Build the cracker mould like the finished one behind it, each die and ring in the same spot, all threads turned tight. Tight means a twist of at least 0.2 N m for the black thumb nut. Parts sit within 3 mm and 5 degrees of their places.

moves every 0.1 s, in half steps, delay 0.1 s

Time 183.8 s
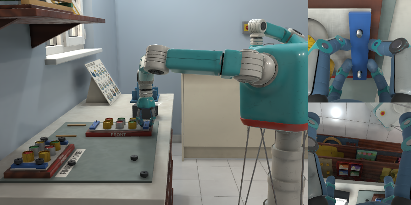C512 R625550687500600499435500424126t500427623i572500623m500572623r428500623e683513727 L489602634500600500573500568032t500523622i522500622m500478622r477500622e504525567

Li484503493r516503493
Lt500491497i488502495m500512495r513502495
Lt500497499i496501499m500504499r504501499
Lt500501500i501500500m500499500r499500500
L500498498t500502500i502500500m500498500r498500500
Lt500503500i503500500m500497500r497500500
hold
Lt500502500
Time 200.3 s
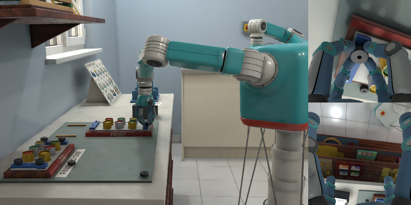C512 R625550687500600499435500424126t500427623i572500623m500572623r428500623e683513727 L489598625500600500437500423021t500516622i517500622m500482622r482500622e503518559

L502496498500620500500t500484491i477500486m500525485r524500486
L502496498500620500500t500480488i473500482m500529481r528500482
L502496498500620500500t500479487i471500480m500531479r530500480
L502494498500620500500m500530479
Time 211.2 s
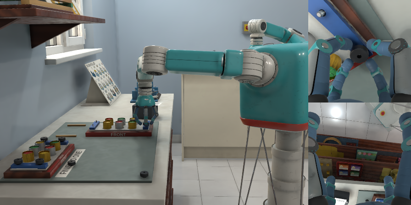C512 R625550687500600499435500424126t500427623i572500623m500572623r428500623e683513727 L489599625500600499596501528033t500523623i524500623m500477623r477500623e502524557

Re500502500 L502498498500384500500m500499500e502490502
L500496498502382500500
L500496500502382500500
L500496498500384500500
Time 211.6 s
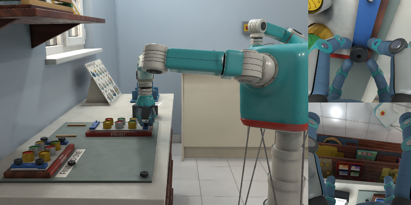C512 R625550688500600499435500424126t500427623i572500623m500572623r428500623e683513727 L489598625500600500541500591035t500524623i524500623m500476623r475500624e502523557

L502498500500384500500
L502496500500384500500
L502496498500382500500e501490504
L500498498500382500500
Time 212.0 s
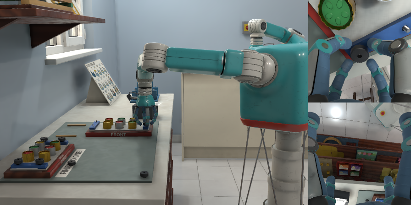C512 R625550687500600499435500424126t500427623i572500623m500572623r428500623e683513727 L489598625500600500457500591035t500524623i524500623m500476623r475500624e502521558

L502498500500382500500
L502498498500384500500
L500496498500384500500e502490502
L500496498500382500500
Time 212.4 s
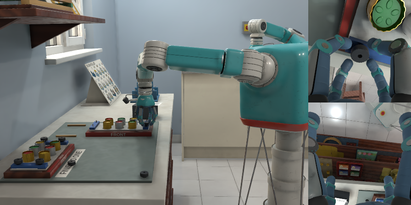C512 R625550687500600499435500424126t500427623i572500623m500572623r428500623e683513727 L489599625500600499403500526035t500524623i524500623m500476623r475500624e503520558

L502496500500382500500
L502498500500382500500
L500498500500384500500e503488508
L500498498500382500500
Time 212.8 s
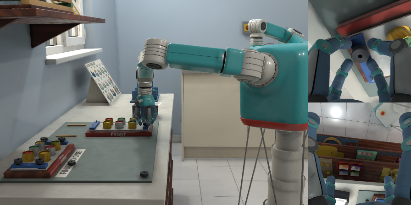C512 R625550687500600499435500424126t500427623i572500623m500572623r428500623e683513727 L489599625500600499418500443035t500524623i524500623m500476623r475500624e503518560

L502496498500382500500
L502496498500390500500
L500498500500432500500
L500498500500474500500
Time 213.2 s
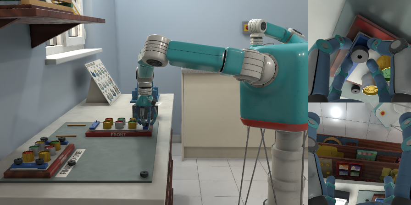C512 R625550687500600499435500424126t500427623i572500623m500572623r428500623e683513727 L489599625500600500487500401035t500524623i524500623m500476623r475500624e504516560

hold
L502496498
Lt500496500i495500500m500504500r505500500
L502496500500504500500t500495500i494500500r506500500
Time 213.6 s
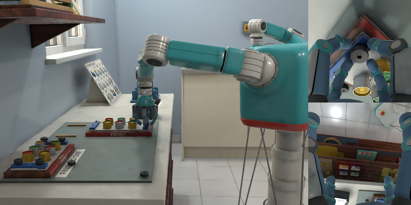C512 R625550687500600499435500424126t500427623i572500623m500572623r428500623e683513727 L489598625500600499489499401032t500522623i522500624m500477623r477500624e504516560

L500498500500508500500t500495500m500504501r506500500
L500498498500516500500t500495500i495500499m500505500r505500499
L502498498500530500500m500505500
L502498498502564500500t500495497i491500496m500508496r510500496
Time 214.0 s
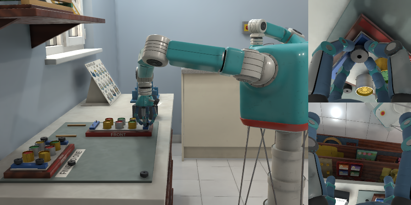C512 R625550687500600499435500424126t500427623i572500623m500572623r428500623e683513727 L489599625500600499476499403024t500518624i519500623m500480624r481500624e504516560

L502498500500598500500t500488493i481500490m500517490r520500489
L502498498500616502500t500485491i477500487m500521487r524500486
L502496498500620500500e499506496
L502494498500618500500t500483491i475500485m500523486r526500484
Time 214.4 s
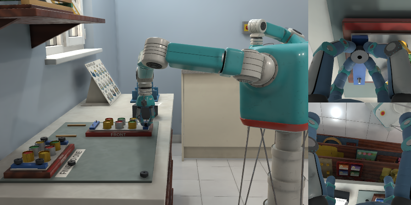C512 R625550688500600499435500424126t500427623i572500623m500572623r428500623e683513727 L489599625500600500414500449021t500517622i516500622m500483622r482500623e503518559

L502494500500620500500t500482490i474500483m500525485r528500482
L502494498500620500500
L502494498500620500500
L502496498500620500500e500500498
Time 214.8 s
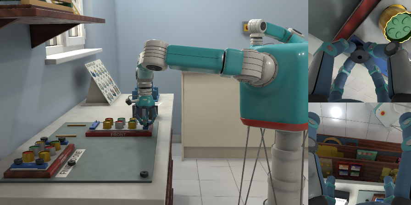C512 R625550688500600499435500424126t500427623i572500623m500572623r428500623e684513727 L489599625500600499406500533020t500517622i516500622m500483622r483500623e503521558

L502494498500620500500
L502494498500620500500
L502496498500620500500t500483490i475500484m500524486r527500483
L502494498500620500500
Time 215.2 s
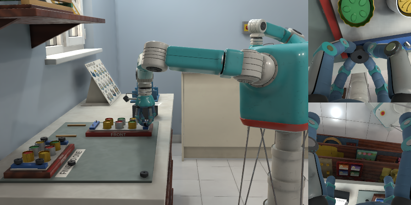C512 R625550687500600499435500424126t500427623i572500623m500572623r428500623e683513727 L489599625500600499467500594020t500517622i516500622m500483622r483500623e502522558

L502494498500620500500
L502496498500620500500
L502496496500618500500
L502496496500620500500e501502496
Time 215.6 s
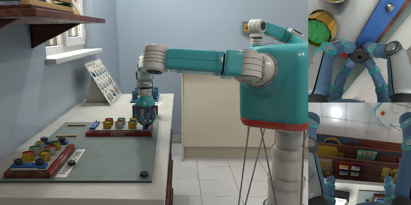C512 R625550688500600499435500424126t500427623i572500623m500572623r428500623e683513727 L489599625500600500561500579020t500517622i517500622m500483622r483500623e502524557

L502496496500620500500
L502494496500618500500
L502496496500620500500
L500496498500620500500
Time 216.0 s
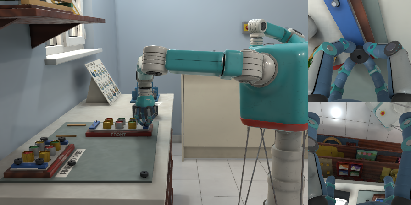C512 R625550688500600499435500424126t500427623i572500623m500572623r428500623e683513727 L489599625500600500599500514020t500516622i517500622m500483622r483500623e502525557

L500496498500618500500e500500500
L500496498500620500500
L500496498500620502500
L500496498500620502500
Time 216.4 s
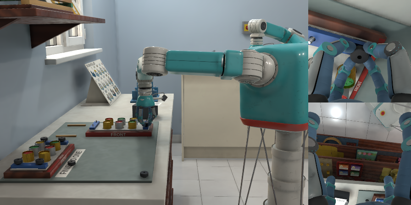C512 R625550688500600499435500424126t500427623i572500623m500572623r428500623e683513727 L489599625500600500574500433020t500516622i517500622m500483622r483500623e502526557

L500496498500612500500
L500496498500570500500
hold
L500496498500504500500
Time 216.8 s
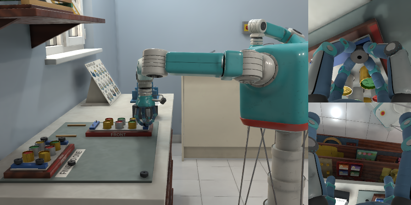C512 R625550687500600499435500424126t500427623i572500623m500572623r428500623e683513727 L489599625500600500529500404020t500516622i517500622m500483622r483500623e502527556

hold
hold
L502496498500496500500t500487493i480501489m499519490r521501488
L502494498500490500500t500495498i493500497m500507497r508500497
L500494498500474500500t500501500i501500500m500499500r499500500
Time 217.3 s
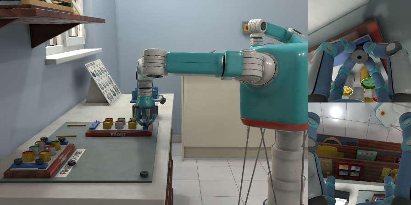C512 R625550687500600499435500424126t500427623i572500623m500572623r428500623e683513727 L489599625500600500532500405021t500517622i517500622m500482622r483500623e502527556

L500496498500454500500t500502500i502500500m500498500r498500500
L502496500500434500500t500503500i503500500m500497500r497500500
Re502500500 L502496500500422500500t500503500m500497500r497500500e502490502
L502496500500416500500i502500500
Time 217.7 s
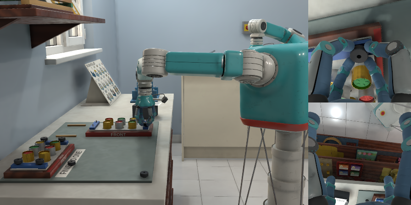C512 R625550687500600500435500424126t500427623i572500623m500572623r428500623e684513727 L489599625500600499565500424027t500520622i520500623m500479623r480500623e502526557

L500496500500414500500t500502500i502500500r497500500
L500498498500414500500t500502500i503500500m500499500
L502498498500422500500m500499500
L502496498500450500500t500502500m500499500
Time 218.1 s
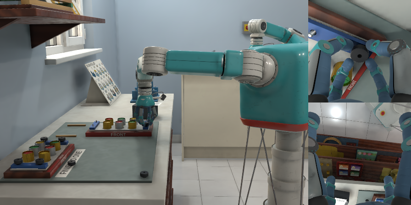C512 R625550687500600499435500424126t500427623i572500623m500572623r428500623e684513727 L489599625500600499597500476031t500522623i522500623m500478623r477500623e502525557

Lr499500500
Lm500499500
hold
Lt500497500i497500500m500503500r504500500
L502498500500504500500i496500500m500504500r505500500
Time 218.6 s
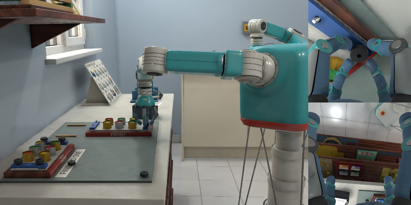C512 R625550687500600499435500424126t500427623i572500623m500572623r428500623e684513727 L489599625500600499600500491034t500524623i523500623m500476623r476500623e502525557

L502498500500508500500t500496500i496500500m500504500r505500500
L500498498500516500500t500496501i496500500m500504500r505500500
L500498498500526500500i496500500m500504500
L500498498502554500500t500501500i499500500m500501500r502500499
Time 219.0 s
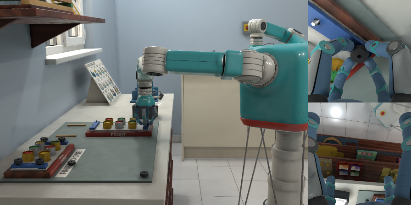C512 R625550687500600499435500424126t500427623i572500623m500572623r428500623e684513727 L489599625500600499598500482025t500519623i520500623m500480623r481500623e502525557

L502498500502580502500t500491495i485500493m500514493r515500492
L502498498500592502500t500483489i474500484m500525484r526500483
L502496500498594500500t500480488i471500480m500529481r529500480e500496502
L502496500500594500500t500480488i469500478m500530479r531500478
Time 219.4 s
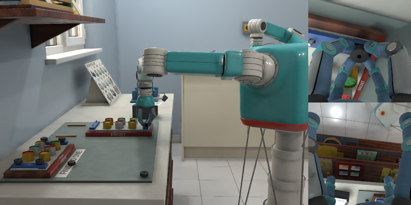C512 R625550687500600499435500424126t500427623i572500623m500572623r428500623e683514727 L489599625500600499566500425020t500517621i517500622m500483622r483500622e502526557

L502494498500590500500t500479487i468500477m500532477r532500476
L502494498500556500500r533500476
L502494500500520500500
hold
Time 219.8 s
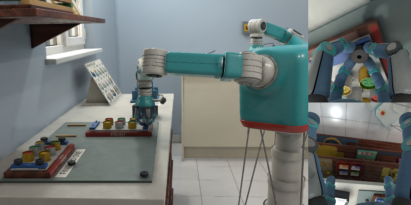C512 R625550688500600499435500424126t500427623i572500623m500572623r428500623e683514727 L489599625500600500529500404020t500516621i517500622m500483622r484500622e502526557

hold
Lt500484490i474500484m500525484r526500483
L502494498t500494497i490500496m500509496r510500496
Lt500501500i501500500m500499500r499500500
Lt500502500i502500500m500498500r498500500
Lt500503500i503500500m500497500r497500500
Lt500504500i503500500m500497500r497500500
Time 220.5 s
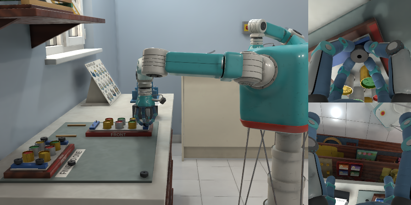C512 R625550687500600500435500424126t500427623i572500623m500572623r428500623e683514727 L489599625500600500529500404025t500519622i519500622m500480622r481500623e502526556

Lt500506501i506500500m500494500r493500500
Lt500505501i506500500
Lt500504501m500495501
Li503500501
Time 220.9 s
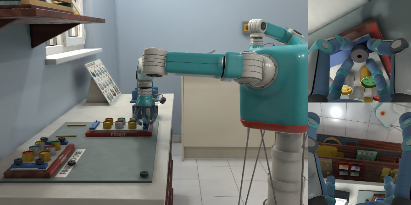C512 R625550687500600499435500424126t500427623i572500623m500572623r428500623e683514727 L489599625500600500530500404036t500525623i525500622m500475622r475500623e502526556

L500494498
L501476490t500501500
L503456474500498500500
L504454436500486500500
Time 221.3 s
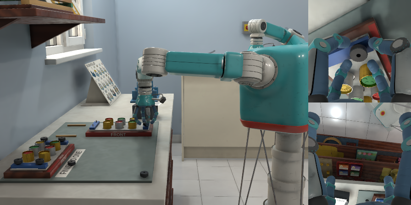C512 R625550688500600499435500424126t500427623i572500623m500572623r428500623e683514727 L489596623500600500530500405039t500526623i527500623m500473623r474500623e502524553

L505466398500470500500
L504482372500446500500
L505492366500428500500
L505498364500418500500
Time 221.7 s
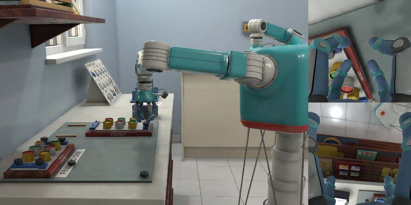C512 R625550687500600499435500424126t500427623i572500623m500572623r428500623e683514727 L490590601499600500557500418040t500527623i527500623m500473623r474500623e505518529

L507498366500416500500
L505498366500416500500
L505498364500416498500
L505498364500416498500
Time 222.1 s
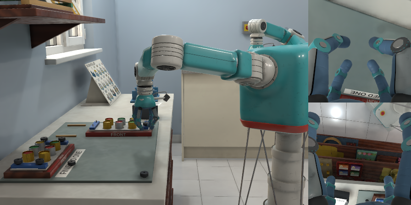C512 R625550687500600499435500424126t500427623i572500623m500572623r428500623e683514727 L491590568500600500596500473040t500527623i527500623m500473623r474500623e517514505

L505496364500416500500
L505496366500418500500
L505498366500418500500
L505498366500418500500e584482446
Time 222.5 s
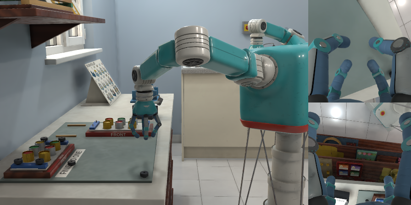C512 R625550687500600499435500424126t500427623i572500623m500572623r428500623e683514727 L492590539500600500594500535040t500527623i527500623m500473623r474500623e535508488

L505498368500416500500e578488456
L505500382500416500500
L505504400498422500500
L503510428500438500500
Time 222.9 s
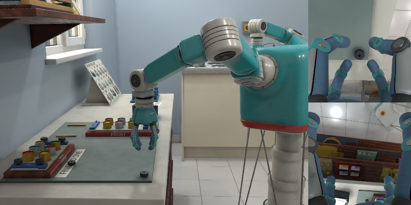C512 R625550687500600500435500424126t500427623i572500623m500572623r428500623e683514727 L493590516499600500562500579040t500527623i527500623m500473623r474500623e549505481

L502514456500458500500
L501510478500480500500
L501502494500494500500
L500498500
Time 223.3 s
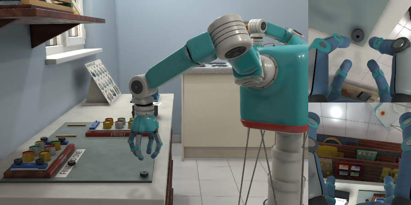C512 R625550687500600500435500424126t500427623i572500623m500572623r428500623e683514727 L493593507499600500539500592040t500527623i527500623m500473623r474500623e551504480

hold
L500500500
L498516502
L496532501
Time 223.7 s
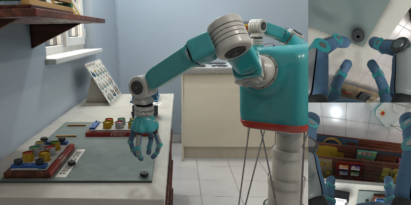C512 R625550687500600500435500424126t500427623i572500623m500572623r428500623e683514727 L493594508499600500538500592040t500527623i527500623m500473623r474500623e549504481

L494544501
L496548499
L500542498
L500534500
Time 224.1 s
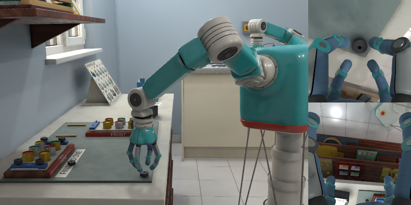C512 R625550687500600500435500424126t500427623i572500623m500572623r428500623e683514727 L492605508500600500538500592040t500527623i527500623m500473623r474500623e544506483

L500524500
L502516500
L502508500
hold
